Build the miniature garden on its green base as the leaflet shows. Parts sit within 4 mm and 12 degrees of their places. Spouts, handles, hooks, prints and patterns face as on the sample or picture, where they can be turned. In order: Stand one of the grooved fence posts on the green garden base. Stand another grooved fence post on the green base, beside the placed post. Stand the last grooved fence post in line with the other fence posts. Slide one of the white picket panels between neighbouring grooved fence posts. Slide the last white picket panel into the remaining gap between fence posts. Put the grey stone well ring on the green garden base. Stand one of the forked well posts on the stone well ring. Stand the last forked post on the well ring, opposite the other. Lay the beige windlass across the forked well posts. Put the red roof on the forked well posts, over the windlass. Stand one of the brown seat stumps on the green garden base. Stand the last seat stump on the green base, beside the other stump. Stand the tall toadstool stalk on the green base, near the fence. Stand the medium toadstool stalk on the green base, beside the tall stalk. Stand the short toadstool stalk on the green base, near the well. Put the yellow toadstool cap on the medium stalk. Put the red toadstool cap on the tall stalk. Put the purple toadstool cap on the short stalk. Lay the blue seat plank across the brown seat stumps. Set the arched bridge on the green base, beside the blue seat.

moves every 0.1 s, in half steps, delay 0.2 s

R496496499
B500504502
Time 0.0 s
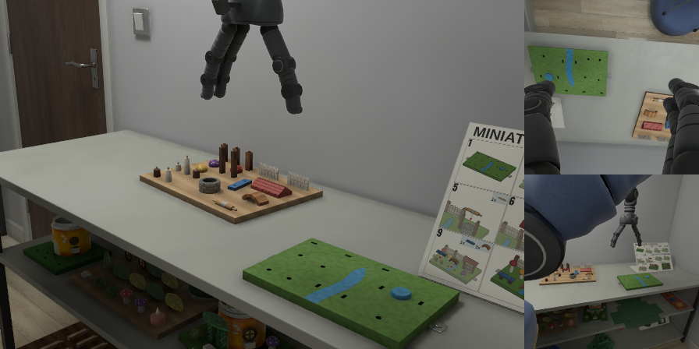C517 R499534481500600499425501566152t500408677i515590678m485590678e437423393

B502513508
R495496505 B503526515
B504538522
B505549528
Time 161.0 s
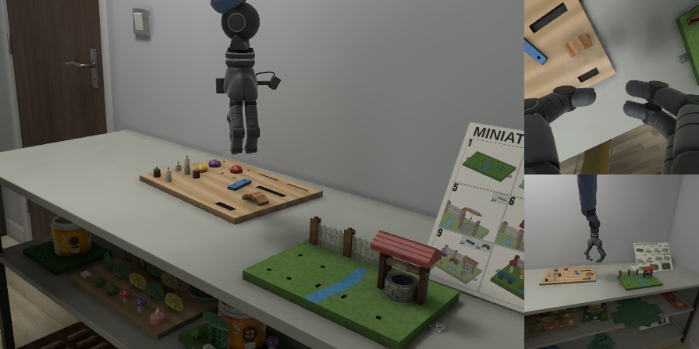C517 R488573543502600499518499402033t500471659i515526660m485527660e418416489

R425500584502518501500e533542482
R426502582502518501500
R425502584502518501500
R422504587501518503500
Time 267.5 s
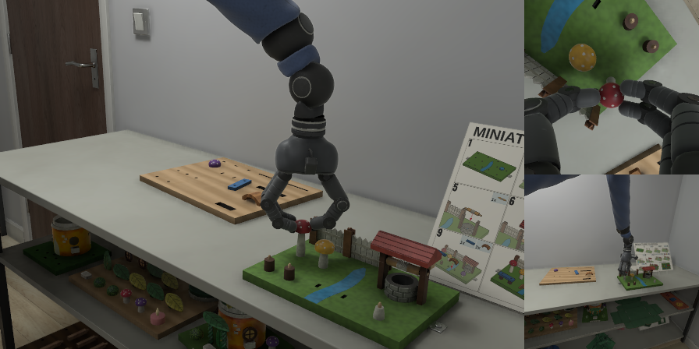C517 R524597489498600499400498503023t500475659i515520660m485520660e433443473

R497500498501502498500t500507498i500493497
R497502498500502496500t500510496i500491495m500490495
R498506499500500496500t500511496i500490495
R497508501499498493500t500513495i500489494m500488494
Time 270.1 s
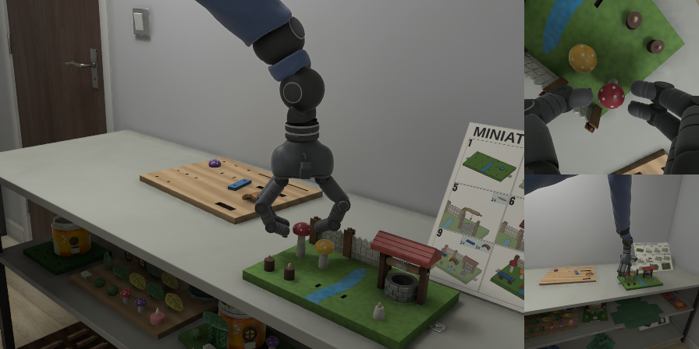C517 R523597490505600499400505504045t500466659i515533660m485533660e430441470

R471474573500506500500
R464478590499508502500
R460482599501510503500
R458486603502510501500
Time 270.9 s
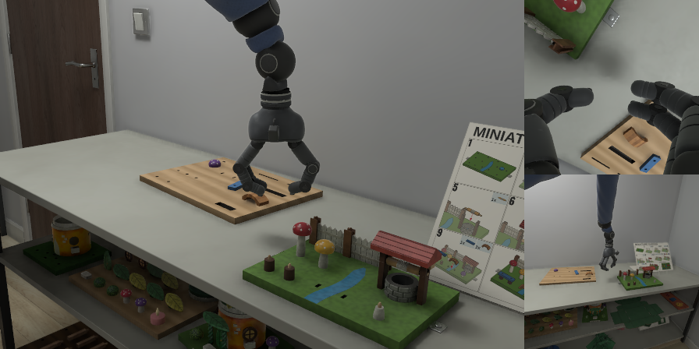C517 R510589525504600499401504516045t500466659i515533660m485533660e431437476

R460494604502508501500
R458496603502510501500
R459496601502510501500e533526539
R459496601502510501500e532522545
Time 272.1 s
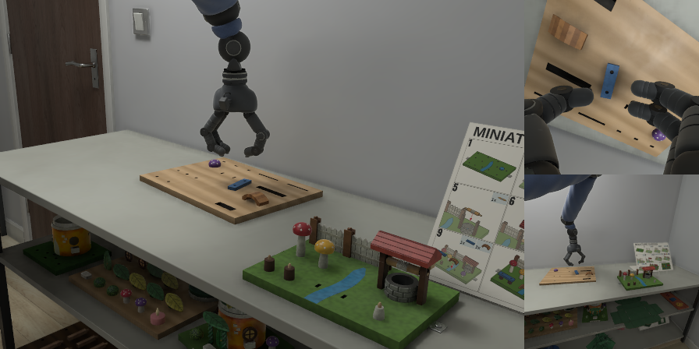C517 R486590592503600498407503537045t500466659i515533660m485533660e447444510

R461508602503510502500e512510589
R462510600502510501500
R463514591502508501500
R469518576502506501500
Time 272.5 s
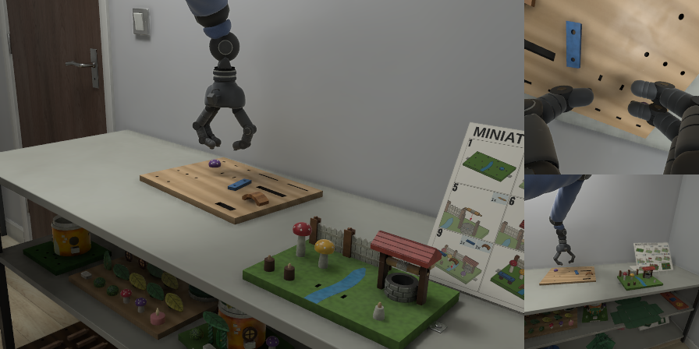C517 R477592615502600498410502544045t500466659i515533660m485533660e448444531

R477520558502506501500
R483520543
R489518524503502499500
R494514510
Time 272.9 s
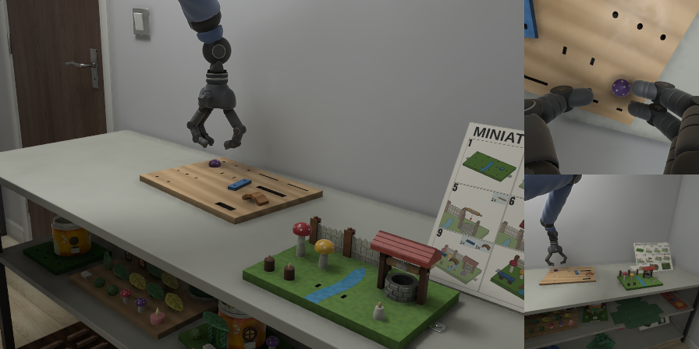C517 R471597631501600498412502548045t500466659i515533660m485533660e448446545

R496508503
R497502501
hold
hold
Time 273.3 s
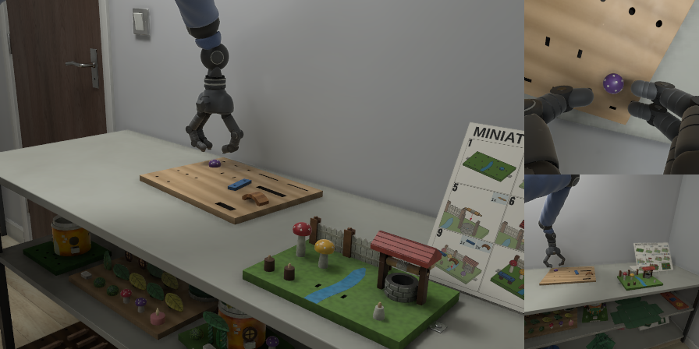C517 R471600633501600499413502549045t500466659i515533660m485533660e449448547

R498506499
R498518499
R497528498
R496530500
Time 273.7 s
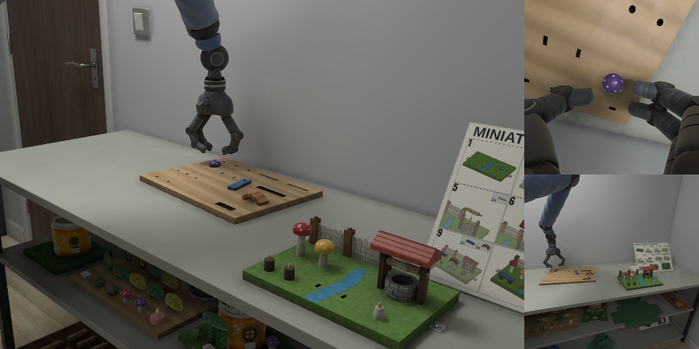C517 R471602633501600499413502549045t500466659i515533660m485533660e449449548

R496526500
R497520498502500501500
R498512499
R498508499500500500500
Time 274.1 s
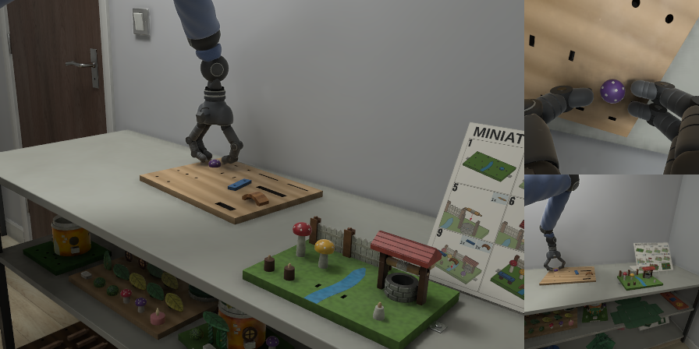C517 R470609633501600499413501549045t500466659i515533660m485533660e451453549

hold
hold
Rt500506500i500496500m500495500
Ri500495500
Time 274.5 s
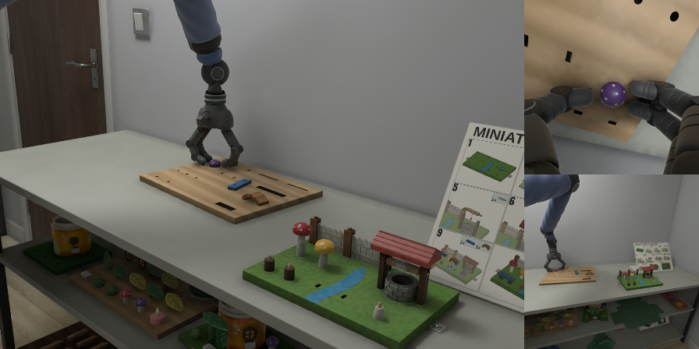C517 R470610634501600499413501549045t500466659i515533660m485533660e451454550

Rt500506500i500495500m500494500
Rt500504500i500495500m500495500
Ri500495500m500495500
Rt500502500i500495500m500495500
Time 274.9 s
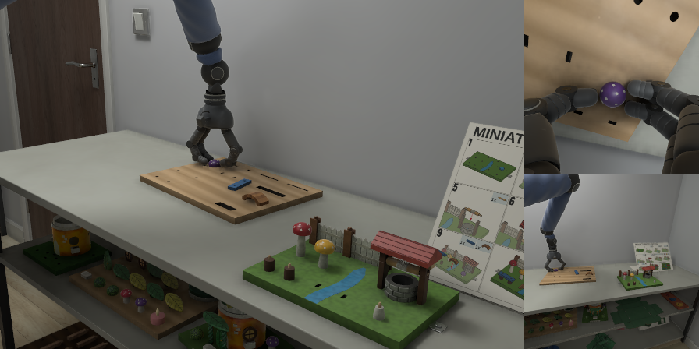C517 R470610633501600499413501549033t500472659i515528660m485527660e451454550

Rt500502500i500495500m500495500
Rt500503500i500495500m500495500
Rt500498500i500499500m500495500
Rt500500499i500499499m500499499
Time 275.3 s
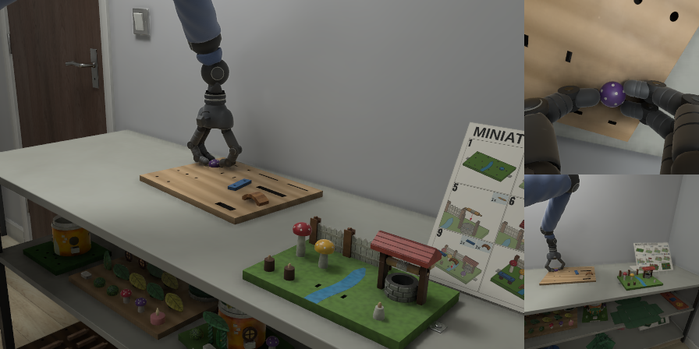C517 R470610633501600499413501549026t500474659i515523661m485522661e451454550

Rt500504498i500496498m500497498
Rt500507497i500495498m500497498
hold
R497490498t500507497i500495498m500495498
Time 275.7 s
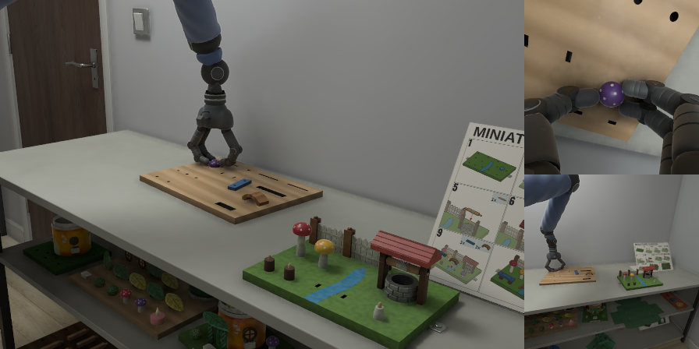C517 R470610633501600499413501549024t500474658i515522660m485520660e451454550

R497484498t500506498i500494498
R497478501
R497474501
R497474501
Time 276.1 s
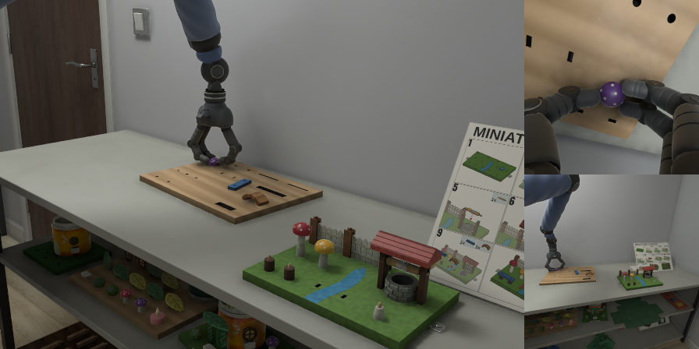C517 R470608633501600499413501549024t500475658i515522660m485520660e451452549

R498478499
hold
R498494499
hold
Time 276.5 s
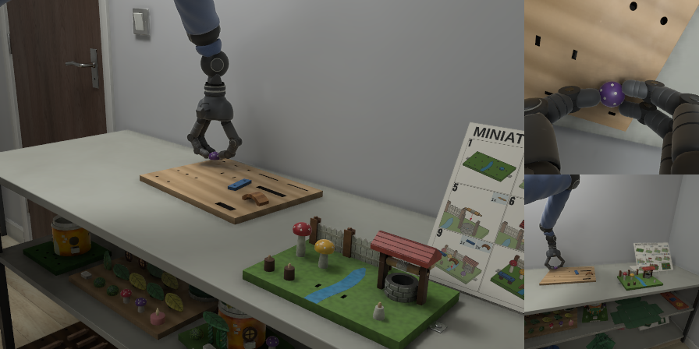C517 R470604633501600499413501549024t500475658i515522660m485520660e450450548

hold
R497480496
R500464491
R506448478
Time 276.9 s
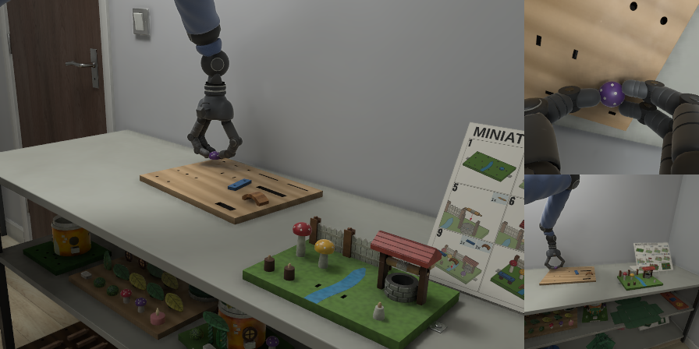C517 R471603633501600499413501549024t500475658i515522660m485520660e450450547

R512442463500498500500
R522440441
R531444421500496500500t500507497i500493497m500494497
R534454411499496502500t500508497m500493497
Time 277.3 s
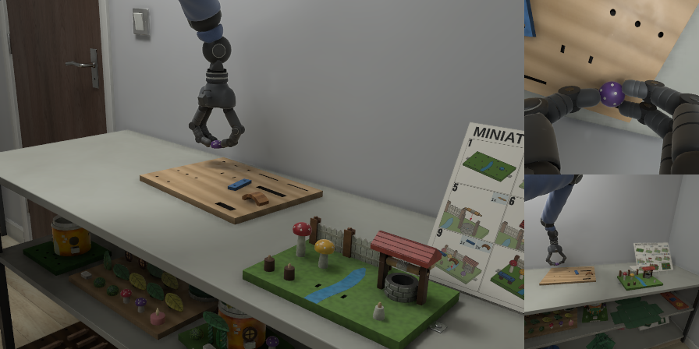C517 R474592625501600499412501548024t500475658i515522660m485520660e448444536

R535462405497496501500i500492497
R538470404498496499500
R538474404498496499500t500508496i500492496
R537478401498496499500
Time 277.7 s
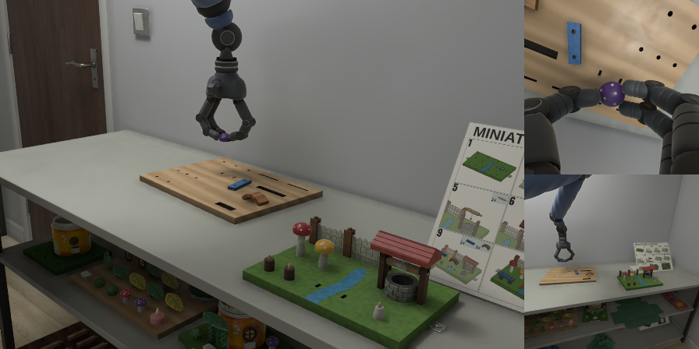C517 R482584605500600500411500545024t500475659i515522660m485520660e446443515

R537480401498496499500
R538484400497494501500e484500438
R538486400e482496446
R538488400498496499500e481496448
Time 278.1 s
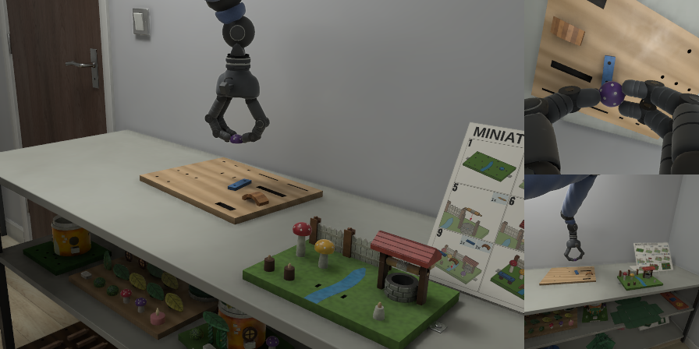C517 R490580584500600500409500542024t500475659i515522660m485520660e443443497

R540488401498496499500
R541490399498496499500
R538492400498496499500
R538494400498496499500
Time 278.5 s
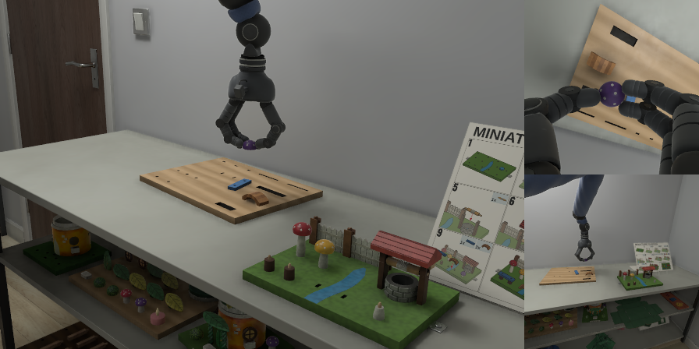C517 R499579562499600500408499539024t500475659i515522660m485520660e438442484

R540494401498496499500
R537494401498496499500
R538494400498494499500
R538496400
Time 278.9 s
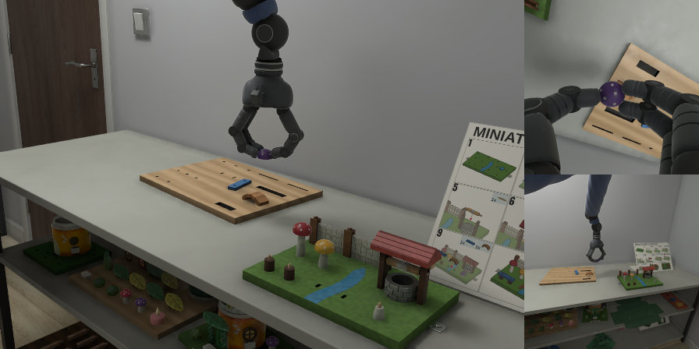C517 R508578541499600500407499536024t500475659i515522660m485520660e433440476

R538496400498496499500
R538498400498496499500
R537498401498496499500
R537498401498496499500
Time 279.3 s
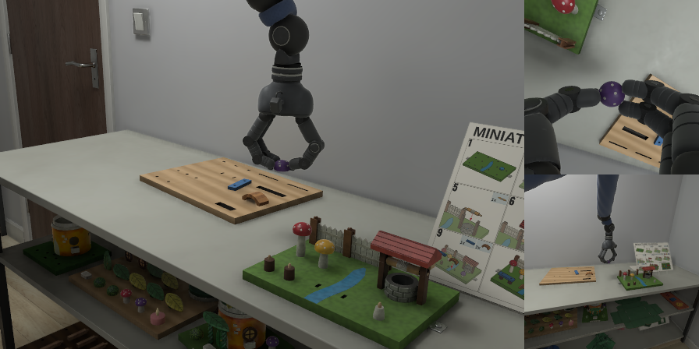C517 R517578519499600500406499533024t500475659i515522660m485520660e430439472

R538498400498496499500
R538500400498496499500
R538502400498496499500
R538502400499494497500
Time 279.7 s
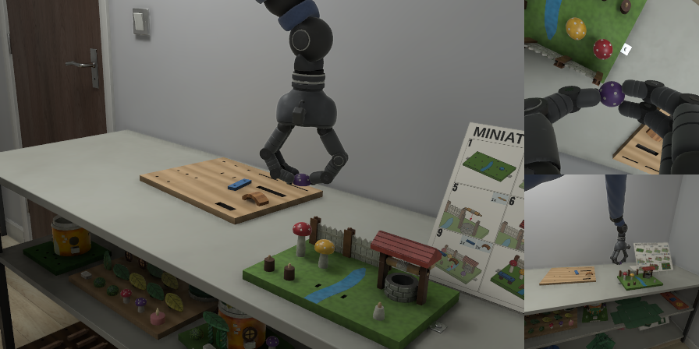C517 R526578497498600499405499530024t500475659i515522660m485520660e429440470

R538502400
R538504400498496499500
R537506401498496499500
R537508401498496499500
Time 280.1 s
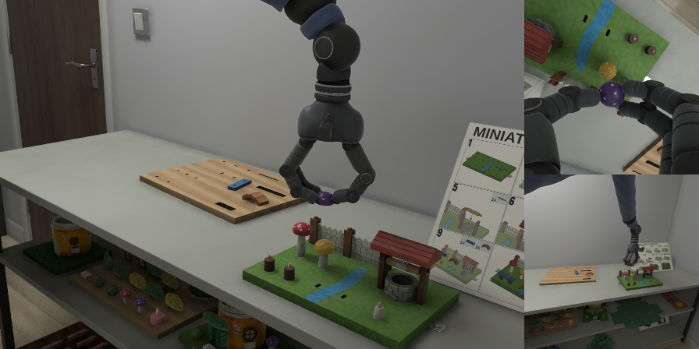C517 R535580476499600499404499527024t500475659i515522660m485520660e431444469

R538510400498496499500
R538512400498496499500
R535518405498496499500
R530522418499496497500
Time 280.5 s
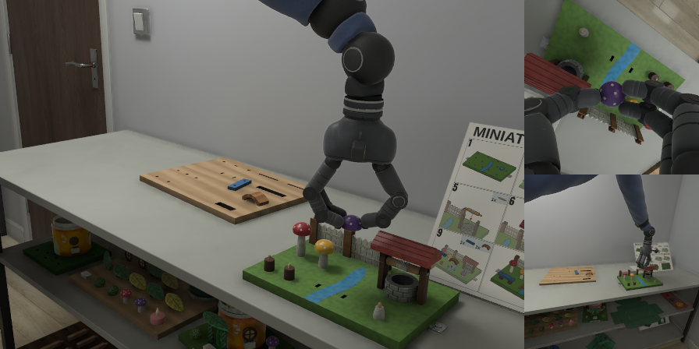C517 R543583454498600499403498524024t500475659i515522660m485520660e436452469

R522524432499496497500
R515526449
R511524467
R504520484
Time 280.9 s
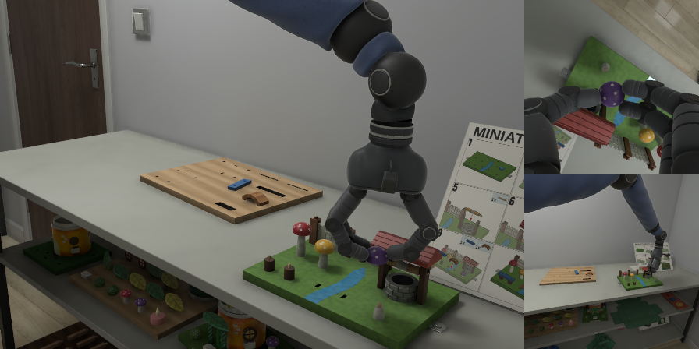C517 R549588439498600499402498521024t500475659i515522660m485520660e441463469

R499514493
hold
hold
hold
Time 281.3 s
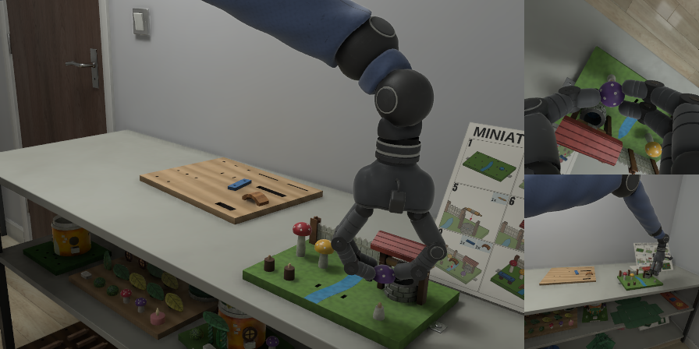C517 R550593436499600499402499521024t500475659i515522660m485520660e442466468

hold
hold
hold
R496496503
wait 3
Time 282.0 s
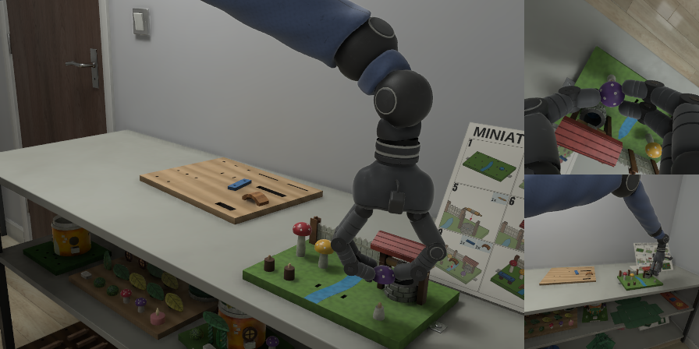C517 R550592437499600499402499521024t500475659i515522660m485520660e442466468

R498504499
R497512501
R496520500
R496522500
R497524501
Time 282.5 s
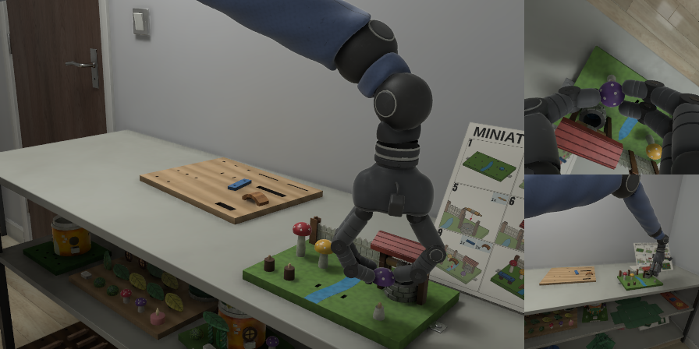C517 R551595437499600499402499521024t500475659i515522660m485520660e443468468

R497524501
R496518500
R496512500
R496506500
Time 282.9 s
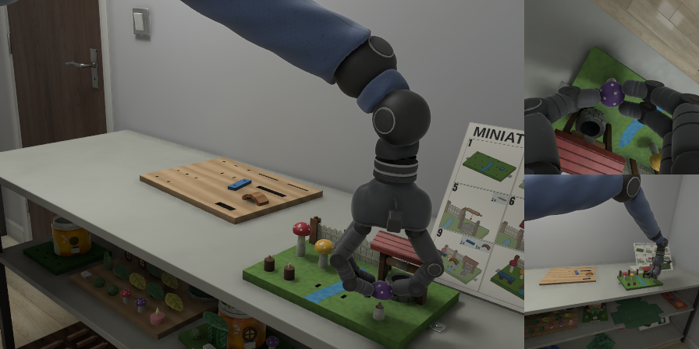C517 R550601437499600499402499521024t500475659i515522660m485520660e444471467

R496504500
R498504499
R498506499
hold
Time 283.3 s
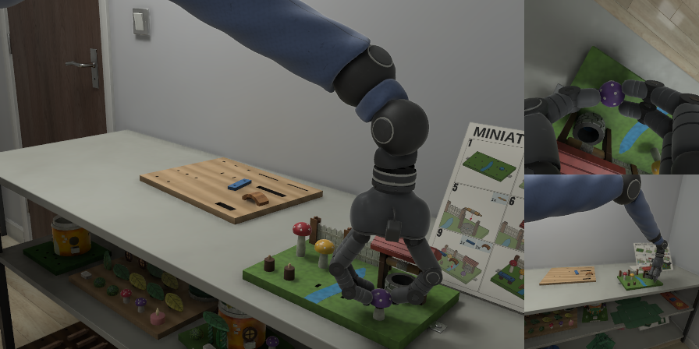C517 R550603437499600499402499521024t500475659i515522660m485520660e444472467

R496498500
hold
hold
R496498500501498498500t500512495i500488494m500489495
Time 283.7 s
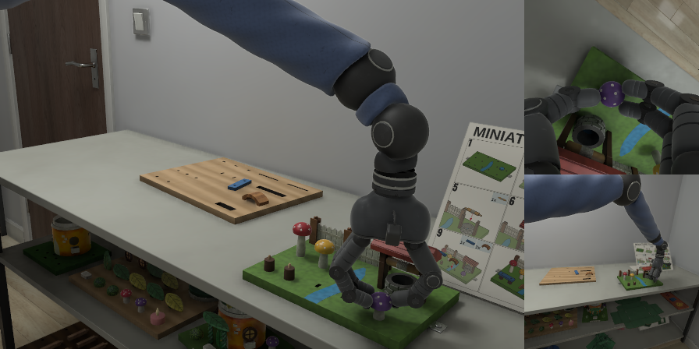C517 R551604437499600499402499521024t500475658i515522660m485520660e444473467

R496502500t500514494i500486493m500488494
R497506501500500496500t500515493m500487494
R497508501499500493500
R497508501499500493500i500485493
R497508501498500495500
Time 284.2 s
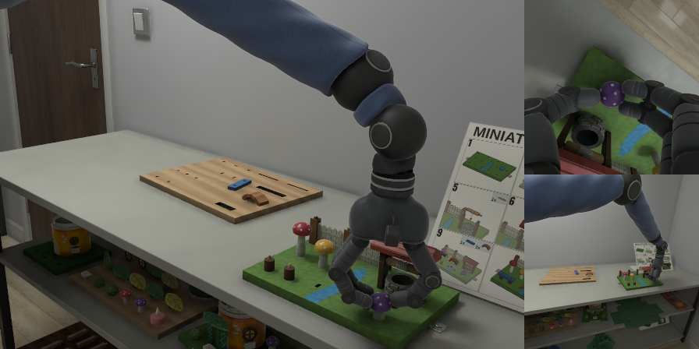C517 R550605437501600499402501521024t500475659i515522660m485520660e443472465

R497508501
hold
hold
R496502500
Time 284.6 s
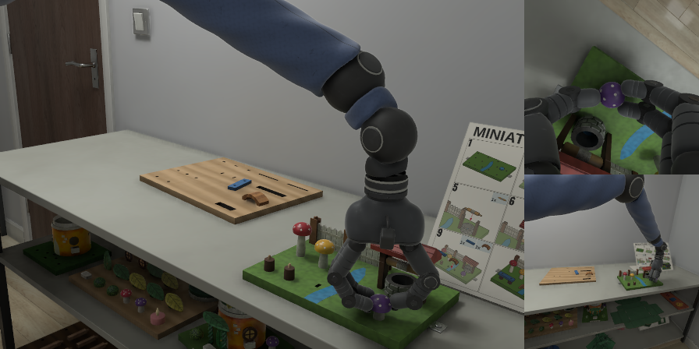C517 R551605437504600498402505521022t500475658i515520659m485519659e442471464

R494500499t500511496i500490496m500491497
R495498497t500504499i500497499m500497499
Rt500499500i500501500m500501500
R496498500t500498500i500502500m500502500
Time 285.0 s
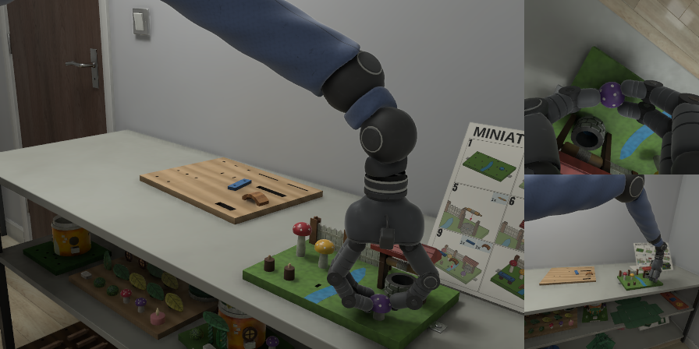C517 R550605437504600498402505521022t500475658i515520660m485519660e442471463

Rt500497500i500503500m500503500
Rt500496500i500504500m500504500
Rt500490501i500511500m500513500
Rt500490502i500509500m500511500
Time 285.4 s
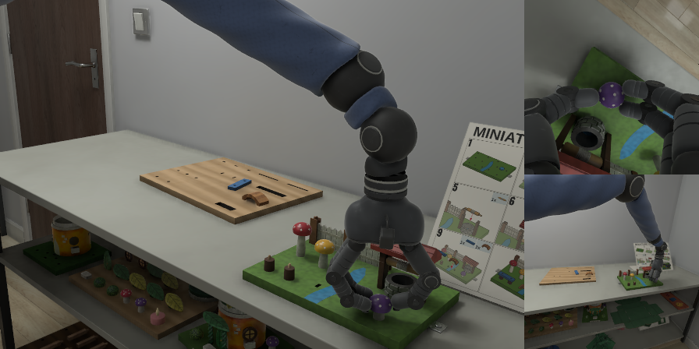C517 R550605436504600498402504521029t500472658i515523660m485522660e442471463

Rt500496500m500508500
Rt500501499m500502500
Rt500503499
hold
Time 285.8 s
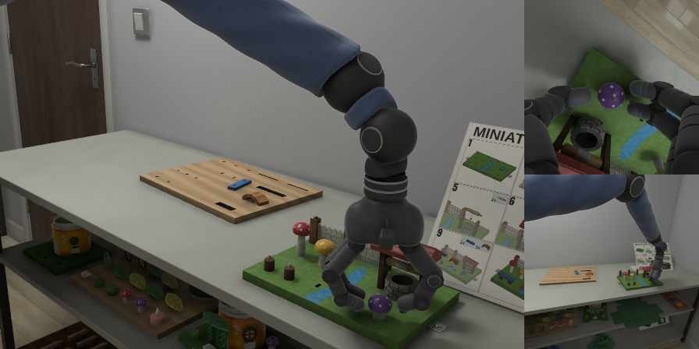C517 R550605436504600498402504521044t500465658i515532660m485532660e442471463

hold
R497480501
R495462504
R491442511
R487430523501502498500
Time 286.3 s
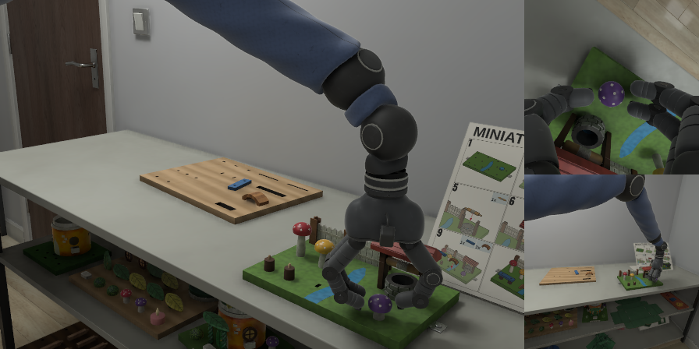C517 R550602437504600498402504521043t500466659i515532660m485532660e441468464

R479422546500504500500
R471428568500504500500t500504500i500496500m500496500
R463444587502506501500t500505499i500497500m500497500
R460460597502506501500t500503500
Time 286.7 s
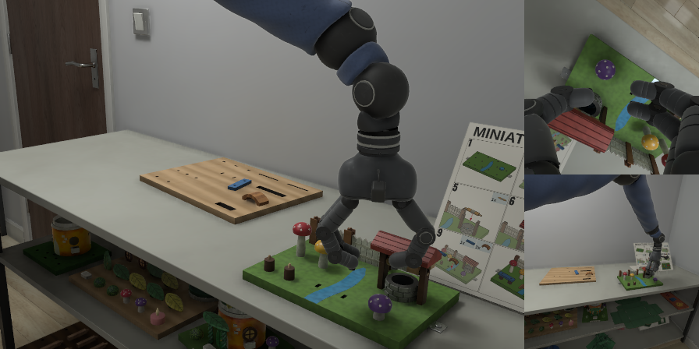C517 R546587446505600498403505523042t500467659i515532660m485532660e435454465

R458478600501506503500t500504498i500497499m500497499
R457488602501506503500t500508497i500494498m500493498
R457494602501506503500t500501500i500498500m500498500
R455496601503508502500t500497502i500501501m500501501
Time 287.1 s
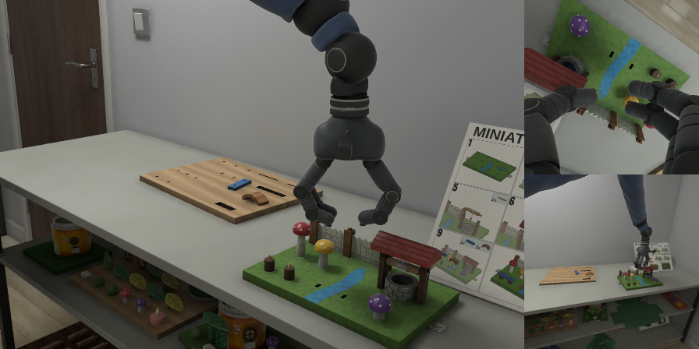C517 R538582468504600498404505527032t500473657i515528659m485527659e430445465

R454496603503508502500
R455496601502506501500t500497501
R457496602501506503500
R456498604501506503500m500501500
